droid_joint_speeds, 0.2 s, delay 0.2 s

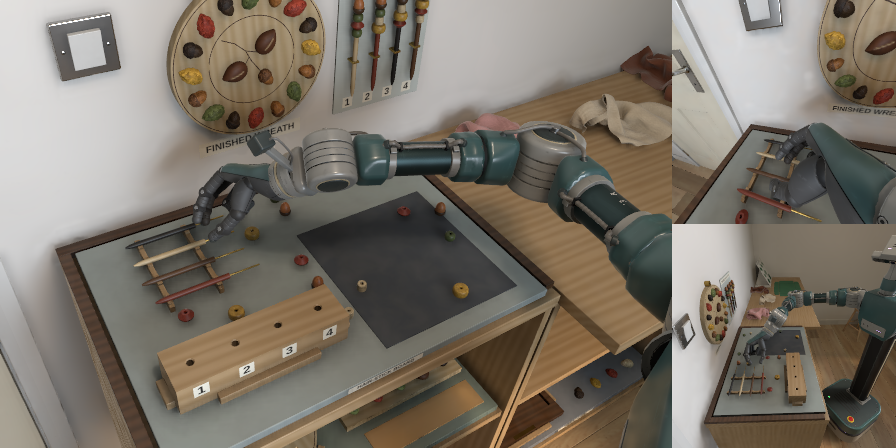R joints 80 46 -77 91 52 -50 97, 713 -123 126, 32 59 -74, 88 -48 -1, 28, tips 15 24 124, 24 65 126, 6 68 126, -10 40 66, -21 39 60. Torso joints 577. Base. Camera 224 427 785, 33 -66 -67, -87 -49 5

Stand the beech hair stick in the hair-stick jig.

[-0.03, -0.17, -0.13, -0.40, 0.05, 0.27, -0.12, 0.83, 0.000, 0.021, -0.005, 0.000, -0.011, -0.005, 0.000, -0.006, -0.005, 0.000, 0.000, 0.000, -0.001, 0.000, -0.005, 0.012, 0.000, 0.000, 0.00]
